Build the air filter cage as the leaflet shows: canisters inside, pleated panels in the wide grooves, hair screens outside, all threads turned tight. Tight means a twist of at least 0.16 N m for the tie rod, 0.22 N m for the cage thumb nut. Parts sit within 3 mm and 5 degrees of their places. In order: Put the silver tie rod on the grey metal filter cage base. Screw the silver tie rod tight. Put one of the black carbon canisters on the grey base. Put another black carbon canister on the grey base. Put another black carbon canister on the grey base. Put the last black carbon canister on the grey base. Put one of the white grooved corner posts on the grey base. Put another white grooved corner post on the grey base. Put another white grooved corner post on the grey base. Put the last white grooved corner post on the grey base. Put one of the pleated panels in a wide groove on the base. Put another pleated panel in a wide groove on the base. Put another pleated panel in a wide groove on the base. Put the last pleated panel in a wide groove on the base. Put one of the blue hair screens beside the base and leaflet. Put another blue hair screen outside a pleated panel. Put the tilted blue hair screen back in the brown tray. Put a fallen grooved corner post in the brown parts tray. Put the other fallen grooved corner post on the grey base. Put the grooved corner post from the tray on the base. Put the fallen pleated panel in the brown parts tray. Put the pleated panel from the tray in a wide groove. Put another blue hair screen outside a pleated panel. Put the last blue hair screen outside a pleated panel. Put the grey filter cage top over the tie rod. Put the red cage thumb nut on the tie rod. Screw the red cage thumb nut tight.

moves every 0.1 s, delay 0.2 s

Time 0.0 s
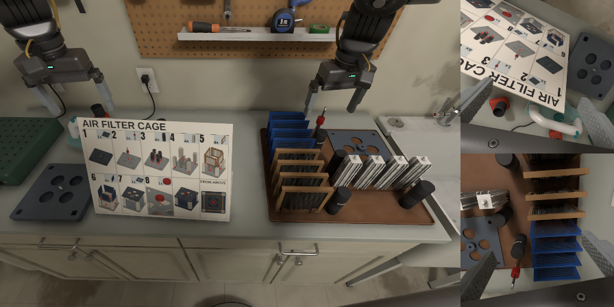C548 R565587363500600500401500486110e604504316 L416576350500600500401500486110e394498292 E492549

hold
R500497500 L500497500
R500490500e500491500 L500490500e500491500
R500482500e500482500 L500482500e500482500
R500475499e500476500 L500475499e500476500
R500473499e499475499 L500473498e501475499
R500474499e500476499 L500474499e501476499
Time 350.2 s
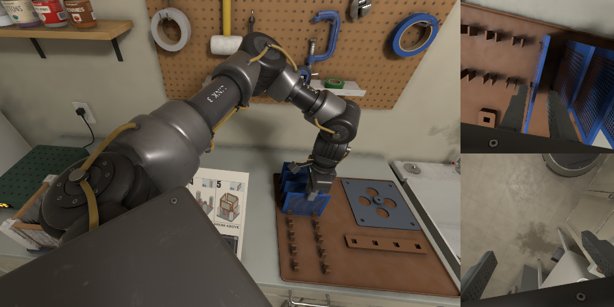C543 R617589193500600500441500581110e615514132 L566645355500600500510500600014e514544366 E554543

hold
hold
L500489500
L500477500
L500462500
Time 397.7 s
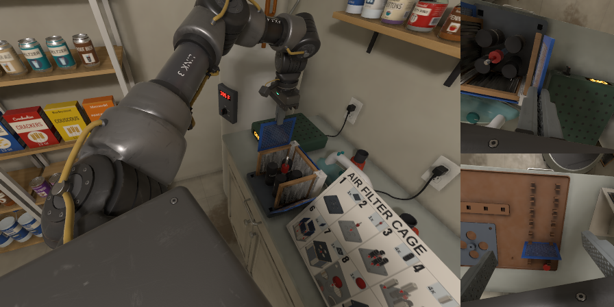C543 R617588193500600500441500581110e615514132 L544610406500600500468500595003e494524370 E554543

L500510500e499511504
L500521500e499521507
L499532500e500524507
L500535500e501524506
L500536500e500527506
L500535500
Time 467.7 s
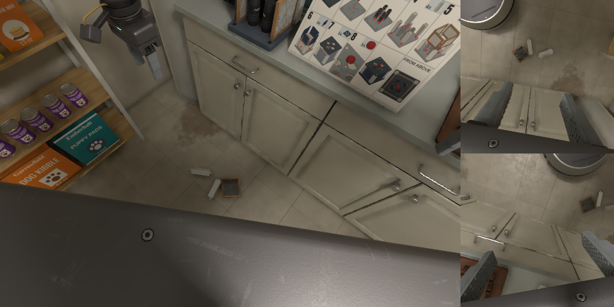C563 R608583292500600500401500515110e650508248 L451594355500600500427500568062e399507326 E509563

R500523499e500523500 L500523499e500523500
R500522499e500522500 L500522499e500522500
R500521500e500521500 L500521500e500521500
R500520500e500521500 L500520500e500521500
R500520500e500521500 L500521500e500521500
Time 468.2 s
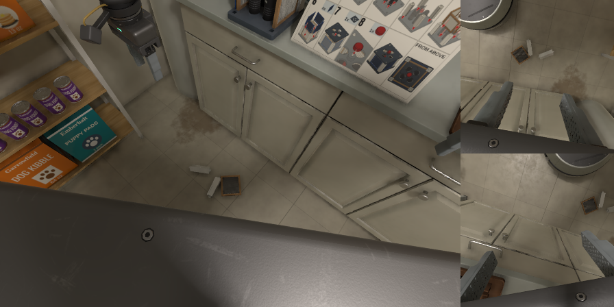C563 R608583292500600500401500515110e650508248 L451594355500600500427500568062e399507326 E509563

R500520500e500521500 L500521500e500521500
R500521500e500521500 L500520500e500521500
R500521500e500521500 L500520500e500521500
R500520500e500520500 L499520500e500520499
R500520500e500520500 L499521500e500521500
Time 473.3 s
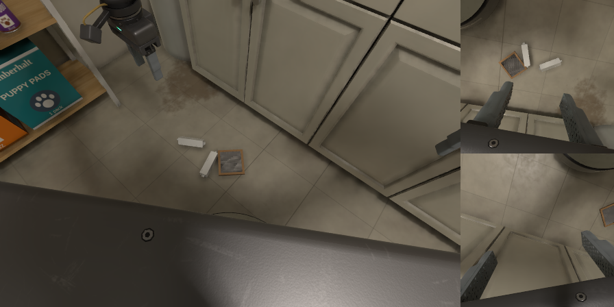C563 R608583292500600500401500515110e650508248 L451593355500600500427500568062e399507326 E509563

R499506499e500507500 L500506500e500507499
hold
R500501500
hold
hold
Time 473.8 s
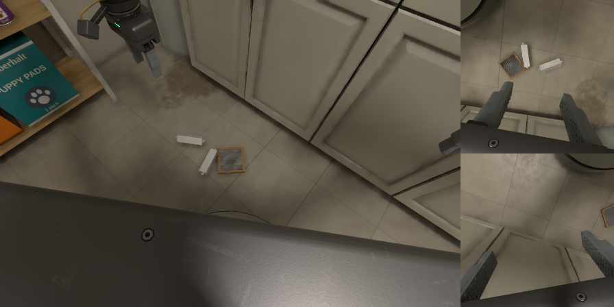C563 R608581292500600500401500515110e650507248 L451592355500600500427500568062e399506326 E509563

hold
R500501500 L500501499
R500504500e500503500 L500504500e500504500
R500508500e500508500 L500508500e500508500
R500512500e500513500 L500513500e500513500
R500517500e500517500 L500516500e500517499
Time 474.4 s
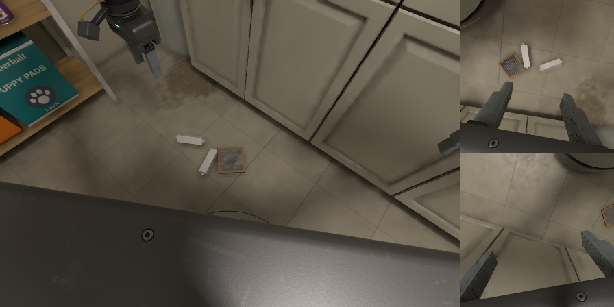C563 R608582292500600500401500515110e650507248 L451592355500600500427500568062e399506326 E509563

R500521500e500521500 L500520500e500521500
R500524500e500523500 L500524500e500523500
R500527500e501525501 L500528500e500526501
R500528500e501526501 L500529500e499527502
R500525500e501524501 L500525500e499524501
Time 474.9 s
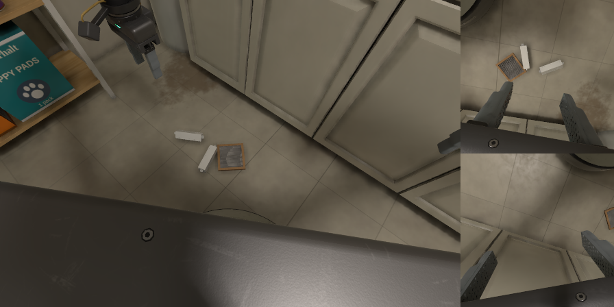C563 R608582292500600500401500515110e650508248 L451593355500600500427500568062e399507326 E509563

R500521500e500521500 L499520500e500520500
R500520500e500520500 L499520500e500520500
R500520500e500521500 L500520500e500521500
R500520500e500521500 L500520500e500521500
R500521500e500521500 L500521500e500521500
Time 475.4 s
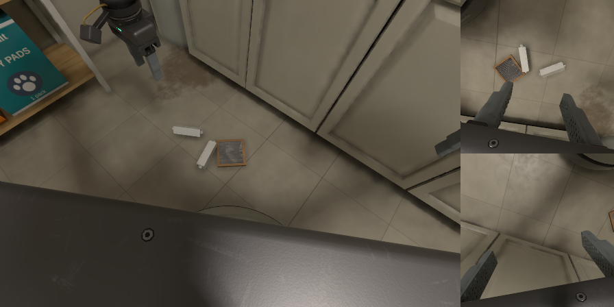C563 R608583292500600500401500515110e650508248 L451594355500600500427500568062e399507326 E509563

R500521500e500521500 L500521500e500521500
R499521500e500521500 L500521500e500521500
R499520500e500520500 L500520500e500520499
R500522500e500522500 L500522500e500522500
R500522500e500522499 L500522500e500522500
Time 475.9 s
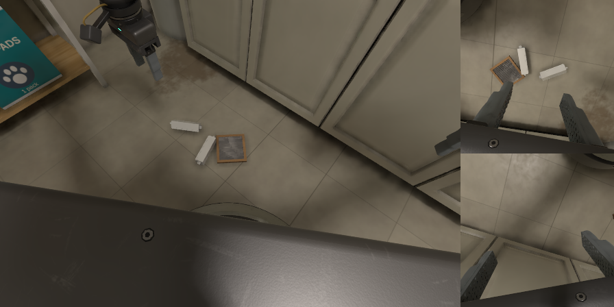C563 R608583292500600500401500515110e650508248 L451594355500600500427500568062e399507326 E509563

R500523500e500523500 L500523500e500523500
R500523500e500523500 L500523500e500523500
R500524500e500524500 L500524500e500524500
R500523500e500523499 L500523500e500523500
R500522500e500523500 L500522500e500523500
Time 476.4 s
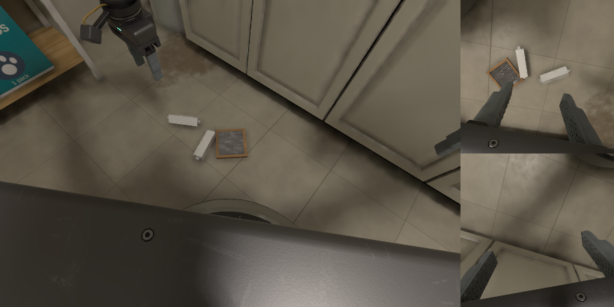C563 R608583292500600500401500515110e650508248 L451594355500600500427500568062e399507326 E509563

R500522500e500523500 L500522500e500522500
R500523500e500523500 L500523500e500523500
R500523500e500523500 L500523499e500523500
R500523500e500523500 L500523499e500523500
R500522500e500523500 L500522500e500523500
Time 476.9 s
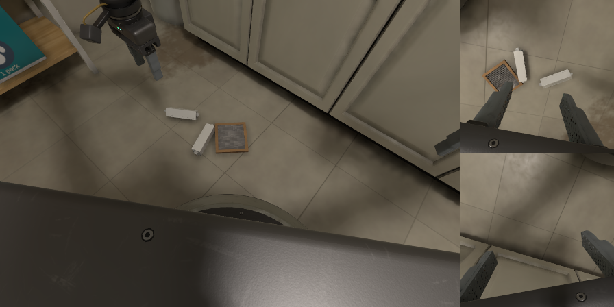C563 R608583292500600500401500515110e650508248 L451594355500600500427500568062e399507326 E509563

R500521499e500522499 L500521500e500522500
R500521500e500521499 L500521500e500521500
R500519500e500520499 L500519500e500520499
R500515500e499518499 L500515500e500517498
R500510500e499513499 L500510500e500512498
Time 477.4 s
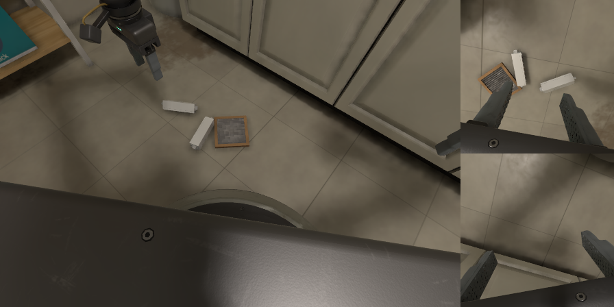C563 R608583292500600500401500515110e650508248 L451593355500600500427500568062e399507326 E509563

R500506500 L500506500
R500502500
L500501500
hold
hold
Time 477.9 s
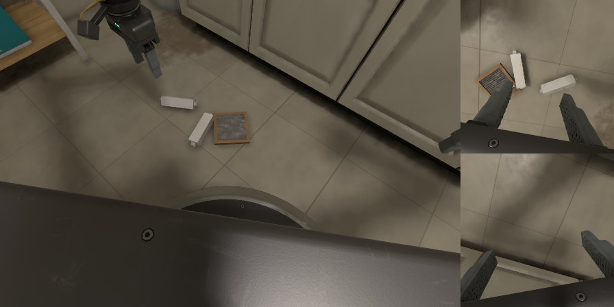C563 R608581292500600500401500515110e650507248 L451592355500600500427500568062e399506326 E509563

R496502504500492500460e496494504 L496509507500505500500
R492503509500484500460e492488509 L493520515500512500500
R487504514500475500460e489487517 L488533526500519500500
R484506518500468500460e487489524 L486540533500524500500
R479508523500464500472e485491531 L483545537500526500500
R476509527500463500500e482492536 L482548539501527500500e509534515
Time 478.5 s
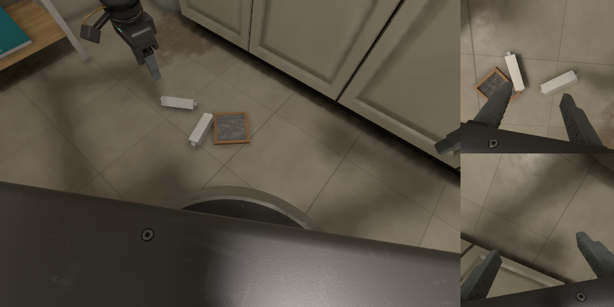C563 R604583296500600500401500489083e646503254 L447601363500600500442500581062e401513330 E509563

R475509529500464500500e480494537 L482548539501527500500e509538516
R475509529500464501500e479495536 L483548538501527500500e511543515
R475509528501464501500e480501535 L483546537501527500500e514543514
R474509528501464500500 L484543535501526500500e517540512
R474510528500464500500 L488533527501521500500
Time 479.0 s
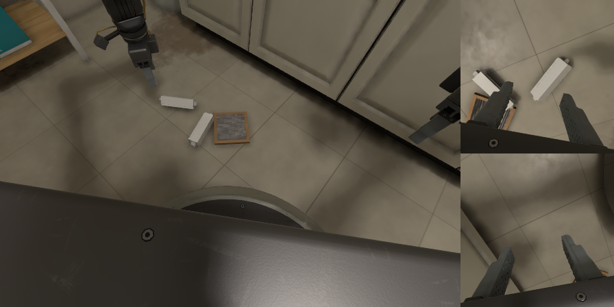C563 R592587310500600499428500431063e635500273 L439625382500600499485501599062e407532338 E509563

R475509528500464500500 L493522518501515500500
R475509528501464501500 L497510510501509500500
R474509529501464501500
R475509528501464500500 L500500501
R477509526500464500500e473501524
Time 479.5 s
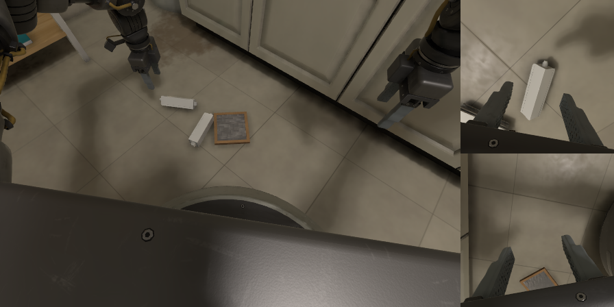C563 R579592324500600500484500401063e623501290 L434638392500600499514501599062e413541340 E509563

R480508523500463500500e475499519
R483506519500465500500e479499515
R488504513501471500500e486500510
R492502509501479500500e491500506
R496501505501489501500e496500502
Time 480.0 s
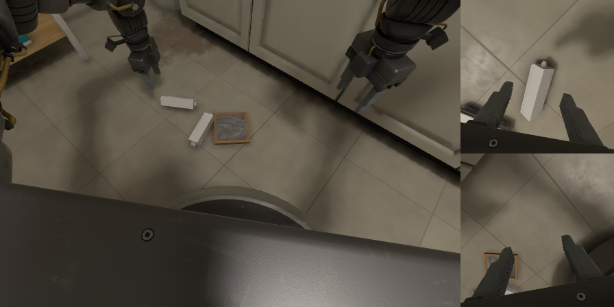C563 R568596336500600499545499410063e611501299 L434638392500600500514500599062e413541340 E509563

hold
R500500500500500500500
hold
hold
L506507496
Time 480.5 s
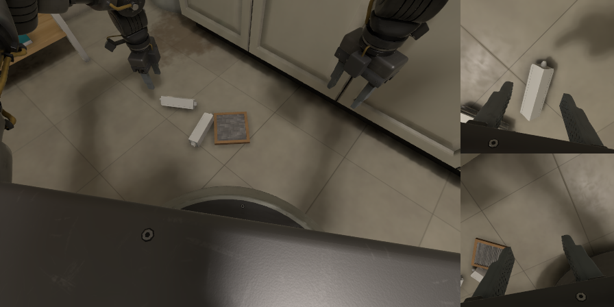C563 R567596338500600500557500418063e609501300 L434638392500600500514500599062e413541340 E509563

L514515491
L523525485500501500500
L527529483
L524528485500501500500
L517524489
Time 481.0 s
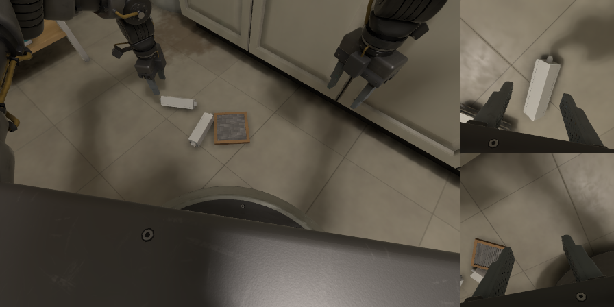C563 R567597338500600500557500418063e609501300 L441645388500600500514500599062e415546341 E509563

L510520494
L505518497
L502516499
L500513499
L499509499
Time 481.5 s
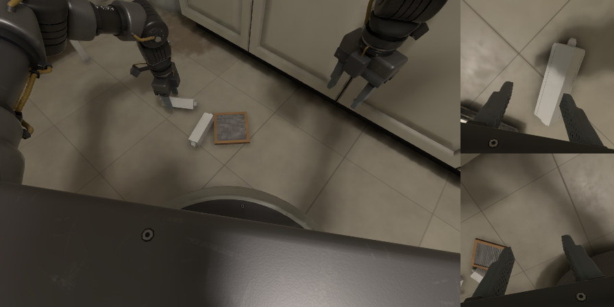C563 R567597338500600500557500418063e609501300 L447656384500600500515500599062e418554341 E509563

L500503500
hold
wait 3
L500501500
L500502500
L500502500
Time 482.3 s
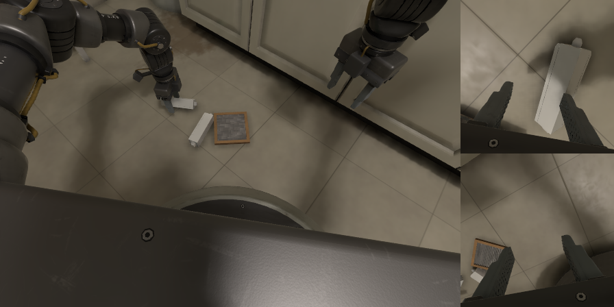C563 R567597338500600500557500418063e609501300 L447659384500600500515500599062e418555341 E509563

L500502500
L500502500
L500502500
L500502500
L500503500
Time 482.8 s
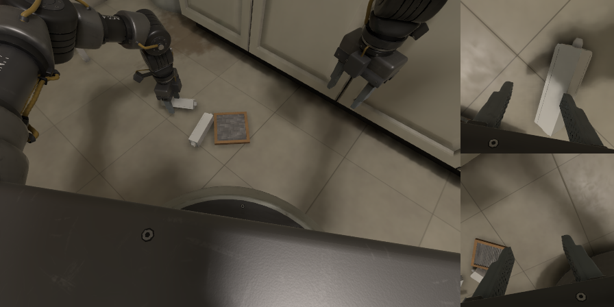C563 R567597338500600500557500418063e609501300 L447660384500600500515500599062e419556341 E509563

L500500500
hold
hold
hold
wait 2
L499500495
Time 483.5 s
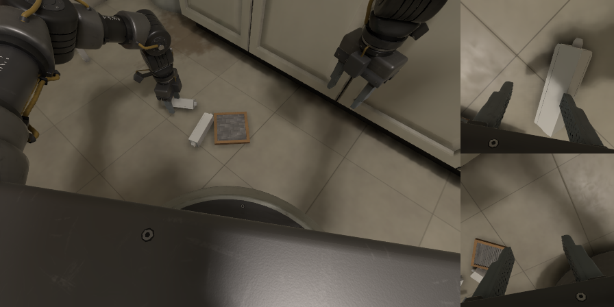C563 R567597338500600500557500418063e609501300 L447660384500600500515500599062e419556341 E509563

L498500490
L497500487
L498500489
L499499493
hold
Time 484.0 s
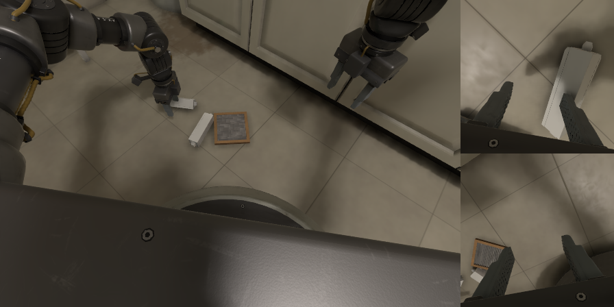C563 R567597338500600500557500418063e609501300 L446660380500600500515500599062e415555341 E509563

hold
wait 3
L501500500
hold
hold
hold
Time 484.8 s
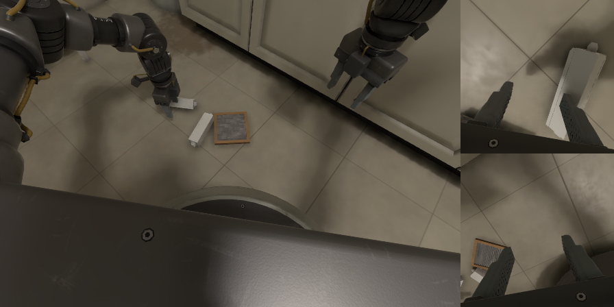C563 R567597338500600500557500418063e609501300 L447660379500600500515500599062e414555340 E509563

L499491502
L498482505
L495483514
L492492521
L491499524500500501500
L492500521
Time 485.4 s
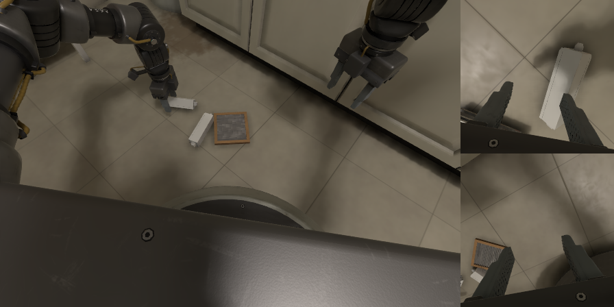C563 R567597338500600500557500418063e609501300 L445655384500600500515500599062e415552341 E509563

L496500512501500500500
L498500505
hold
hold
hold
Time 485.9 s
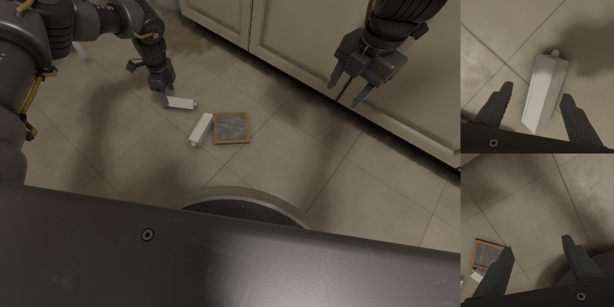C563 R567597338500600500557500418063e609501300 L443655390500600501515500599062e419554342 E509563

L504505498
L509510496
L511513496
L509512497
L505511498499500500500
L502509498
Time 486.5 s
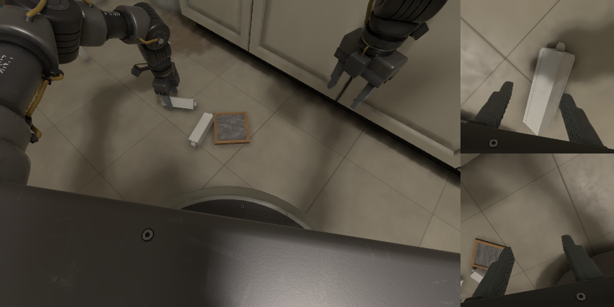C563 R567597338500600500557500418063e609501300 L446660388500600501515499599062e421557342 E509563

L500505495
L498502491
L498500489
L498499489
L498500489
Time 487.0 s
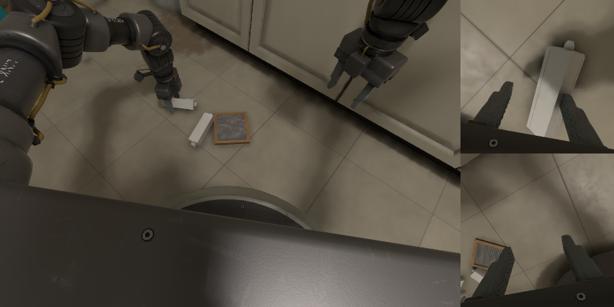C563 R567597338500600500557500418063e609501300 L446662385500600500515500599062e420558341 E509563

L499499490
L499496495
L499492501
L499492509
L498495515
